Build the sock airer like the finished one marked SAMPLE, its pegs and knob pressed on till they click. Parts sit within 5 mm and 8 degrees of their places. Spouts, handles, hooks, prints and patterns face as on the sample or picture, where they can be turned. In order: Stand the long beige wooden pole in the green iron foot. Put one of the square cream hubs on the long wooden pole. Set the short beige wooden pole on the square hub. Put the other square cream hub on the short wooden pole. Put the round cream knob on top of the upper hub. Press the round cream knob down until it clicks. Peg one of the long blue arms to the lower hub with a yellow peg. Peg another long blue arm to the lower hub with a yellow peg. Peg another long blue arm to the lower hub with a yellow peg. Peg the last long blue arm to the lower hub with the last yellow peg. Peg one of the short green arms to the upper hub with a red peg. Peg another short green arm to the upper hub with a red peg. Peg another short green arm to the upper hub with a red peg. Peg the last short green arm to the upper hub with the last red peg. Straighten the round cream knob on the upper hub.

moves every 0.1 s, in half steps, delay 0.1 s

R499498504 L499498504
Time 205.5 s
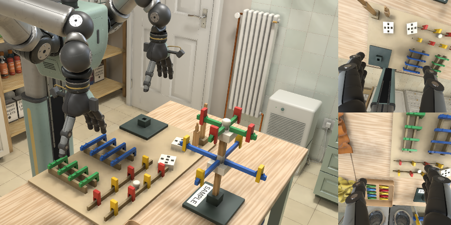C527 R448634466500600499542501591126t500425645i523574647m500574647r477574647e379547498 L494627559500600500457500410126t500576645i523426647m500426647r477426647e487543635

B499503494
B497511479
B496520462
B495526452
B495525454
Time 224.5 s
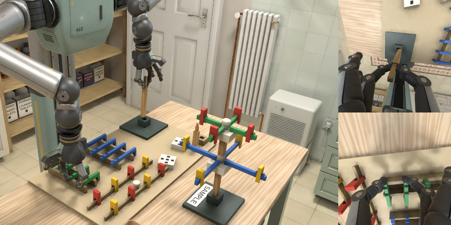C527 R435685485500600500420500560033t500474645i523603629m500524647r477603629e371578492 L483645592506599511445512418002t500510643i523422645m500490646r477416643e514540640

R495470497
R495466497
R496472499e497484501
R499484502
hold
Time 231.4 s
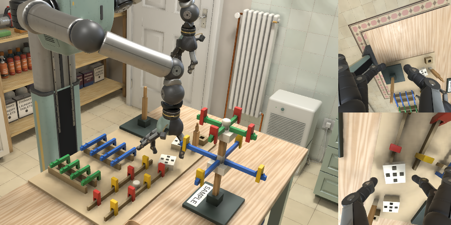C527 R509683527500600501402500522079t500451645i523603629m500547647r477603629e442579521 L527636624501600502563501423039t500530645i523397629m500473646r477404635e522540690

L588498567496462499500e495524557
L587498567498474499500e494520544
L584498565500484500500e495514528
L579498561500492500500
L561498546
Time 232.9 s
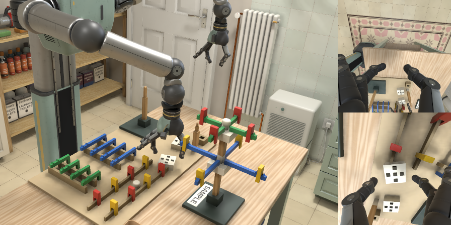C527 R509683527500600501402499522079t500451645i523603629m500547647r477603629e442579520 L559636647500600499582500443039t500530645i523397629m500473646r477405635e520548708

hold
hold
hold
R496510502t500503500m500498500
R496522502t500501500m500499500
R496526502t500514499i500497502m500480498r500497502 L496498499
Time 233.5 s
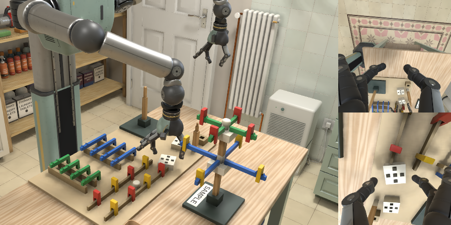C527 R509685527500600501402499522077t500452645i523603629m500547647r477603629e442580521 L559636647500600499582500443039t500530645i523397629m500473646r477405635e520548708

R497524501t500501500i500499500m500499500r500499500
R497520501t500502500i500501500m500499500r500501500
R496518499t500499500m500504500
R497510501t500499500m500502500
R497502501
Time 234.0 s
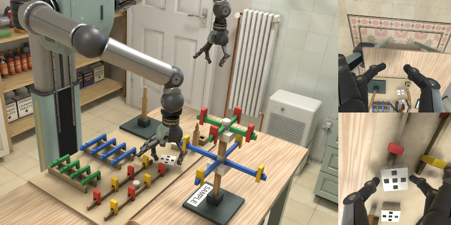C527 R509691527499600501402499522067t500456645i523603629m500541647r477603629e443584522 L559636647500600499582500443039t500530645i523397629m500473646r477405635e520548708

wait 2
Rt500501500m500498500
Rt500505500m500495500
Rt500509500m500491500
Rt500507500m500494500
Rt500512498i500498502m500481496r500498502
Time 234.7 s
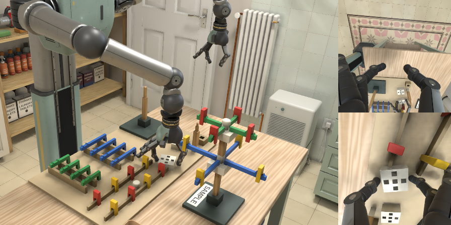C527 R509691527500600501402499522061t500459645i523603629m500538647r477603629e443584522 L559636647500600499582500443039t500530645i523397629m500473646r477405635e520548708

Rt500527492i500494505m500459484r500494505
Rt500543482m500442466
Rt500546478i500494505m500439460r500494505
R496496499t500547477i500494505m500438459r500494505
R496486499t500545479i500493505m500439461r500493505
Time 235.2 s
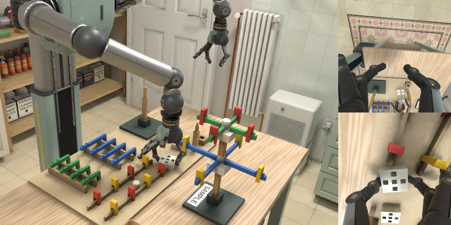C527 R509691527500600501402499522051t500465644i523597634m500533645r477597634e443584522 L559636647500600499582500443039t500530645i523397629m500473646r477405635e520548708

R495472504t500543481i500493505m500440464r500493505
R488450525500504500500i500493504r500493504
R479430549500510500500t500542482i500493504m500441465r500493504
R472418563500512500500i500494504m500441466r500494504
R469410571502514501500t500541482i500494503m500442466r500494503e492436497
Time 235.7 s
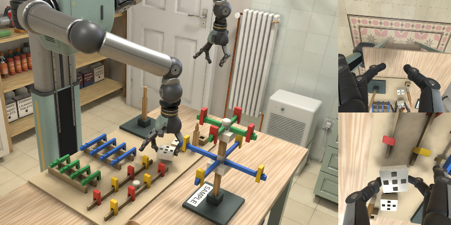C527 R506679534500600501404500526050t500465644i523586641m500533646r477586641e440575518 L559636647499600499582500443039t500530645i523397629m500473646r477405635e520548708

R469408571502514501500e499424509
R469406571499514502500e498422513
R468408572501516503500t500541483i500497501m500442467r500497501e498420521
R468412575502516501500e498422525
R466416578502514501500e497424532
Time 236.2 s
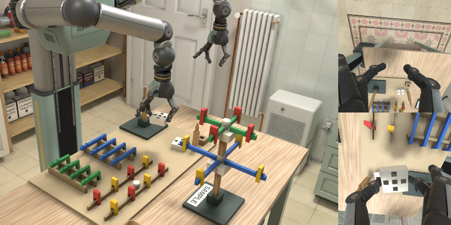C527 R499654554500600501408499539050t500465644i523580644m500533646r477580644e438553521 L559636647499600499582500443039t500530645i523397629m500473646r477405635e520548708

R464426584502514501500e502440533
R460442594502516501500e507454536
R458462600502516501500e514460543
R459480603500514500500e522474546
R462496595500512500500
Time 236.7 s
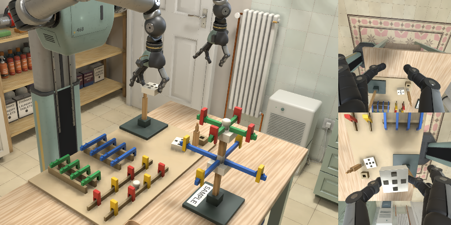C527 R489638579500600501414499552050t500465644i523579645m500533646r477579644e440540531 L559636647500600499582500443039t500530645i523397629m500473646r477405635e520548708

R469510571502510501500
R481518538
R490514515
hold
R496498499
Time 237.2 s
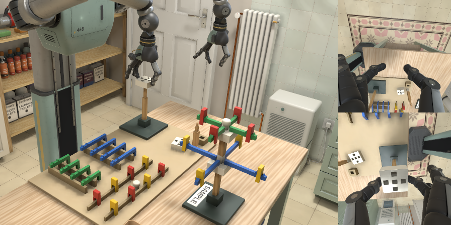C527 R484641593499600501418499557050t500465644i523579645m500533646r477579645e444542535 L559636647500600499582500443039t500530645i523397629m500473646r477405635e520548708

hold
hold
hold
R498504499498502499500
R498510499497502501500
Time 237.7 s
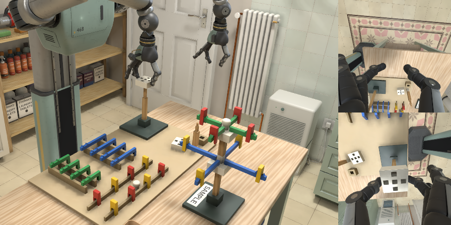C527 R484641593499600502417498556050t500465644i523579645m500533646r477579644e444542535 L559636647500600499582500443039t500530645i523397629m500473646r477405635e520548708

R498510499
R497506501
R497504501
R496504499
R496506499
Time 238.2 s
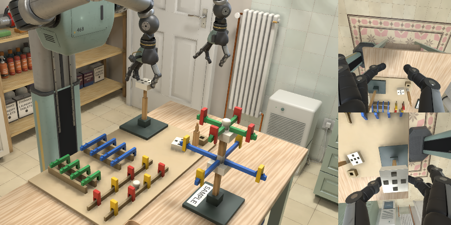C527 R484644593499600500418499557050t500465644i523579645m500533646r477579645e445544536 L559636647500600499582500443039t500530645i523397629m500473646r477405635e520548708

R497510498
hold
R497502501
R497498501
hold
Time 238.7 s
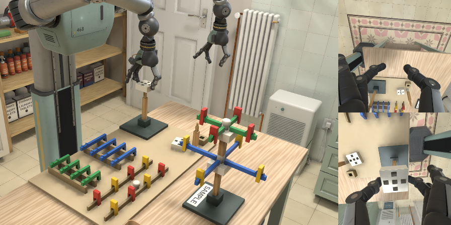C527 R484645593499600500418499557050t500465644i523579645m500533646r477579645e446545536 L559636647500600499582500443039t500530645i523397629m500473646r477405635e520548708

hold
hold
R496508499
R496518499
R496522499
R497524498
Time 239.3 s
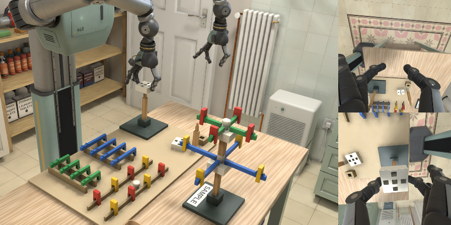C527 R484648593499600500418499557050t500465644i523579645m500533646r477579645e447547536 L559636647500600499582500443039t500530645i523397629m500473646r477405635e520548708

R498522499
R497522501499502497500
R496522499
R496518499
hold
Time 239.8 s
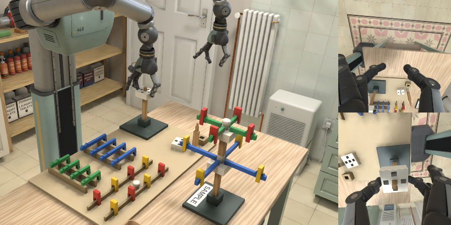C527 R484654593500600500419500558050t500465644i523579645m500533646r477579645e448550536 L559636647500600499582500443039t500530645i523397629m500473646r477405635e520548708

hold
R496502499
hold
Rt500532489m500453479 L495498497500498500500t500498500m500501500r500493494
R497500501t500511498m500482497 L492502480500490500500t500499500
Rt500499500m500500501 L488506460500480500500t500488497i500501501m500518495r500495496
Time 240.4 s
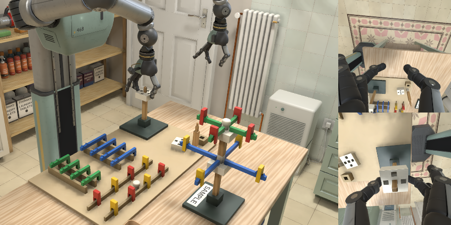C527 R484655593500600500419500558051t500465644i523579645m500534646r477579645e448551536 L558636647499600499583500445039t500529645i523397629m500473646r477403634e520548707

L480512430499468502500t500499500i500500499m500501500r500496496
Rt500499500m500500499 L475516405496456502500t500497500m500503500
Rm500500499 L470520388498448503500t500502501m500494502r500497497e524504412
R497496498t500498500m500502500 L469522382498444503500i500496497e521506405
R496478499t500493500i500508496m500506500r500508496 L467522378498442503500i500496496e519516401
